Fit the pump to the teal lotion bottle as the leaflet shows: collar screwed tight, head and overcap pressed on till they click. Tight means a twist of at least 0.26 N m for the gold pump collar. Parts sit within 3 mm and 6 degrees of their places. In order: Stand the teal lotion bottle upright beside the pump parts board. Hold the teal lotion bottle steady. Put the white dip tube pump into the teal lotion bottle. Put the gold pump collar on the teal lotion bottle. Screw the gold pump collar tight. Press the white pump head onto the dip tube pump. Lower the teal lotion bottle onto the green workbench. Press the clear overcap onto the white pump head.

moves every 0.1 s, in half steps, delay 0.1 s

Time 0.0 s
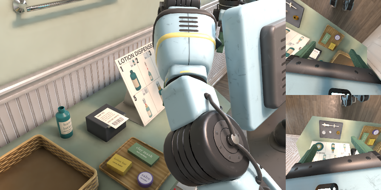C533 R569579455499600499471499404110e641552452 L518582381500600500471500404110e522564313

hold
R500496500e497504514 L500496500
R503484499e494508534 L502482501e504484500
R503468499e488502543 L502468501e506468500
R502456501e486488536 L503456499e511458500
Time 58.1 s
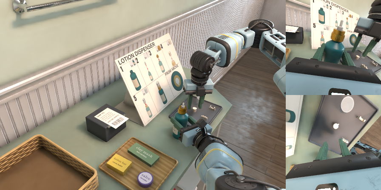C533 R557651459500600500597500525037e622580496 L534644433452500588588500548050e548608319

R506500517501416498500e513514505
R504500517500416500500
R504502517500416500500
R504500519500416500500
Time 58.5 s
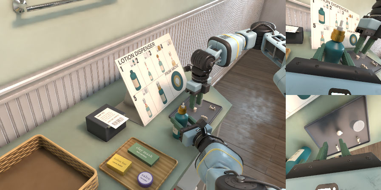C533 R558651462500600500569500573037e625582497 L534644433452500588588500548050e548608319

R506500519500416500500
R506500517500416500500
R506500517501416498500
R504500517501420498500
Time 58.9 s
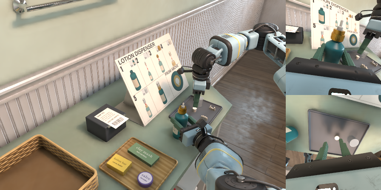C533 R559651466500600500512500599037e628583497 L534644433452500588588500548050e548608319

R503500514500430500500
R503500508500458500500
R501500503
R498500499500498500500
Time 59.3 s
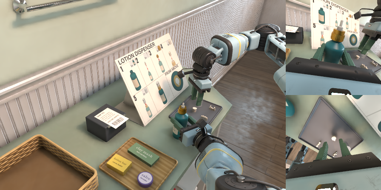C533 R560651469500600500471499596037e630584498 L534644433452500588588500548050e548608319

hold
R500506500500500500492
R501524503
R500542504498500499500
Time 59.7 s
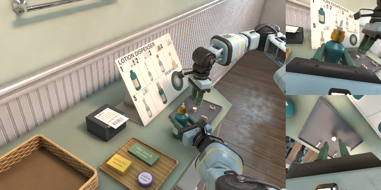C533 R560652469500600501470499595029e630584498 L534644433452500588588500548050e548608319

R500546504
R499540502e493508502
R500524500e495508502
R500508500
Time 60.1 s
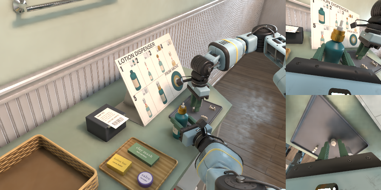C533 R560661469500600500470500596029e628585498 L534644433452500588588500548050e548608319

hold
hold
R500500500500500500471
hold
hold
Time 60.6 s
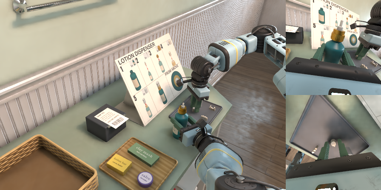C533 R560661469500600500470500596018e628586498 L534644433452500588588500548050e548608319

hold
hold
hold
R499472502
R500442500500498500500
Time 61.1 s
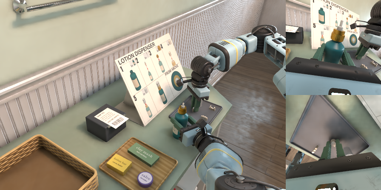C533 R560660469500600500470500596017e628586498 L534644433452500588588500548050e548608319

R497426492500492500500
R490424486501480498500
R483430477501450498500
R477440470501420498500e468472494
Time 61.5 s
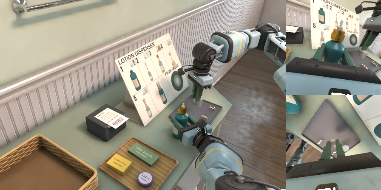C533 R559644467500600500458500591017e629583498 L534644433452500588588500548050e548608319

R475448465501408498500
R474450462499406497500
R472450461498406499500
R473452460498406499500
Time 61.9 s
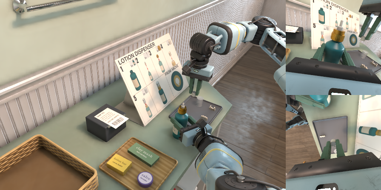C533 R553632459500600500410500543017e622576495 L534644433452500588588500548050e548608319

R473454458500406500500e460470482
R470456456500406500500e457470479
R467464453499406497500e453474478
R463468450498406499500
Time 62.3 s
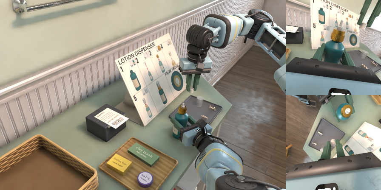C533 R546621448500600500406500465017e610567490 L534644433452500588588500548050e548608319

R465482446498406499500
R463490445500408500500
R464502448500414500500
R468510456500424500500e454500474
